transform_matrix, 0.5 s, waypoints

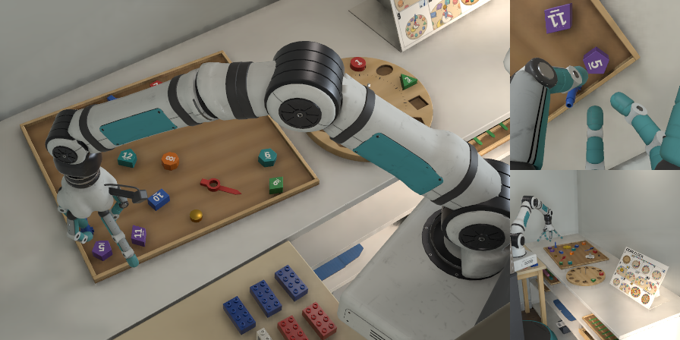R 626 324 104, 0 -1 -100, 45 89 -1, 34, tips 0 -25 147, 113 -36 129, 15 20 147, -15 20 147, -109 -35 133. Base. Camera -101 772 1316, 38 -48 -79, -77 -64 2
matrix: -0.893 0.450 -0.002 0.626 0.450 0.893 -0.005 0.324 0.000 -0.006 -1.000 0.104; gripper: 0.034; thumb: 0.000 -0.025 0.147; index: 0.113 -0.036 0.129; middle: 0.015 0.020 0.147; ring: -0.015 0.020 0.147; little: -0.109 -0.035 0.133
base: 0.000 0.000 0.000

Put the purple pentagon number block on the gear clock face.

matrix: -0.893 0.449 -0.001 0.625 0.449 0.893 -0.005 0.325 -0.001 -0.005 -1.000 0.028; gripper: 0.037; thumb: 0.000 -0.026 0.147; index: 0.113 -0.037 0.129; middle: 0.016 0.022 0.147; ring: -0.015 0.021 0.147; little: -0.113 -0.036 0.129
